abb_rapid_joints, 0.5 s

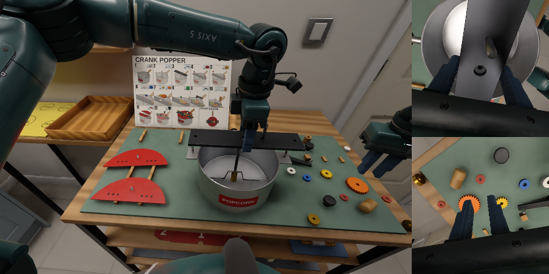R joints 122 64 -124 103 -78 83 -133, 440 -346 976, -1 0 -100, 21 98 0, 22. L joints 119 5 -111 83 -59 77 -15, 449 -34 1032, 1 -1 -100, -100 -9 -1, 60. Torso joints 375. Base. Head 9 41. Camera 113 13 1312, 75 12 -65, 16 -99 0
T_ROB_R: MoveAbsJ [121.8,63.6,-124.0,103.4,-77.8,82.5,-133.3], vmax, fine, tool0;
T_ROB_R: g_MoveTo 21.9;
T_ROB_L: MoveAbsJ [118.6,5.3,-110.5,83.1,-59.1,77.4,-15.4], vmax, fine, tool0;
T_ROB_L: g_MoveTo 59.7;
Set_torso [375.0];
Set_base [0.0,0.0,0.0];
Set_head [9.1,40.6];

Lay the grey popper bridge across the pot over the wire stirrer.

T_ROB_R: MoveAbsJ [121.8,63.7,-124.0,103.5,-77.8,82.5,-133.2], vmax, fine, tool0;
T_ROB_L: MoveAbsJ [118.5,4.9,-110.4,83.2,-59.2,77.1,-14.9], vmax, fine, tool0;
T_ROB_L: g_MoveTo 49.8;
Set_base [0.0,-0.1,0.0];
